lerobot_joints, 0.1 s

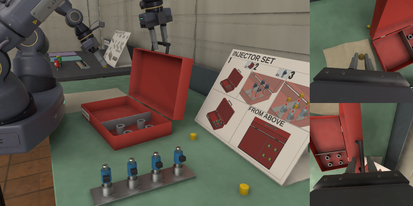R joints -24 53 26 62 -41 75 -58, 541 96 283, 19 7 -98, 91 36 20, 32. L joints 4 -10 -22 143 -16 12 -24, 322 309 185, 50 -5 -87, -10 -100 0, 18. Torso joints 567. Base. Camera 364 -840 382, 15 93 -33, 99 -17 -1
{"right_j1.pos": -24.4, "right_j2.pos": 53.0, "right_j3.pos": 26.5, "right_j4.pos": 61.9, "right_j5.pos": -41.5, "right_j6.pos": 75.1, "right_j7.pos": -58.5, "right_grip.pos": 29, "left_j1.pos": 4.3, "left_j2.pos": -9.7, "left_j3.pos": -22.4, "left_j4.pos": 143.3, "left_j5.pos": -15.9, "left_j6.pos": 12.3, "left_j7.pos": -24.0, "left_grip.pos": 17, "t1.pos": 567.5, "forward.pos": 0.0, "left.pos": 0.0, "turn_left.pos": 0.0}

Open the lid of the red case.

{"right_j1.pos": -24.7, "right_j2.pos": 51.9, "right_j3.pos": 26.8, "right_j4.pos": 61.2, "right_j5.pos": -41.0, "right_j6.pos": 76.8, "right_j7.pos": -58.9, "right_grip.pos": 29, "left_j1.pos": 4.3, "left_j2.pos": -9.8, "left_j3.pos": -22.4, "left_j4.pos": 143.3, "left_j5.pos": -15.9, "left_j6.pos": 12.3, "left_j7.pos": -24.0, "left_grip.pos": 9, "t1.pos": 567.6, "forward.pos": -0.1, "left.pos": -0.1, "turn_left.pos": 0.0}
